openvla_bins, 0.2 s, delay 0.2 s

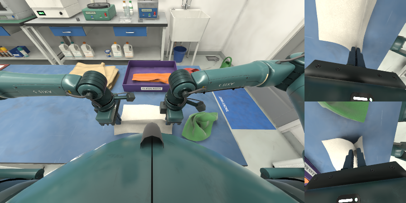R 68 82 438, -5 62 78, 1 78 -62, 11. L -147 84 439, 6 61 79, 0 79 -61, 3. Base. Head 0 52. Camera 468, 0 -62 -78

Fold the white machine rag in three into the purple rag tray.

128 107 114 129 127 128 13 128 107 113 129 127 129 7 128 128 128 128 128
